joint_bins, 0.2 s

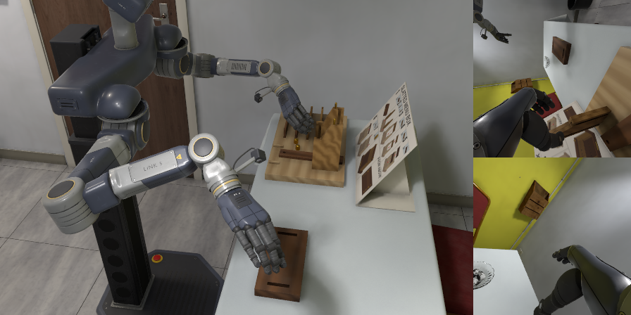R joints 88 91 -73 105 40 -79 65, 473 -539 377, 27 -32 -91, 58 -69 42, 96, tips 15 -12 123, 21 106 124, 4 106 125, -13 107 122, -28 104 102. L joints 77 63 -86 101 96 -47 -100, 535 230 209, 77 -4 -64, 6 100 0, 52, tips 15 -16 124, 21 -82 125, 4 -84 125, -12 -82 122, -27 -84 110. Torso joints 555. Base. Camera 547 -1199 1084, -15 80 -58, 99 16 -3

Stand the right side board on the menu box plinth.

128 127 127 128 127 129 129 255 128 128 128 128 128 128 128 128 128 128 128 128 128 128 128 128 116 120 119 125 133 113 98 128 127 128 128 131 128 128 131 128 128 128 128 128 128 128 130 128 128 128
